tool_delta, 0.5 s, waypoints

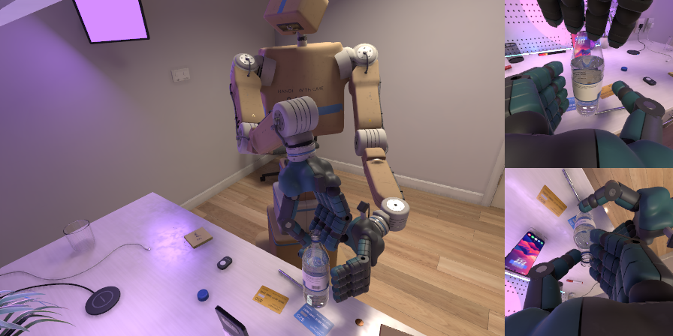R 113 411 479, 14 97 -21, 97 -9 24, 14, tips 0 -28 180, 43 12 184, 14 12 184, -14 12 184, -43 12 184. L 136 526 489, -85 17 -50, -50 0 86, 92, tips 0 60 180, 43 -57 184, 14 -57 184, -14 -57 184, -43 -57 184. Camera 639, -3 44 90, 100 8 0

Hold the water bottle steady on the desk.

R505515501500500500486t500524491i500489496m500489496r500489495l500489496 L500500500500500500501t500501500i500500500m500500500r500500500l500500500
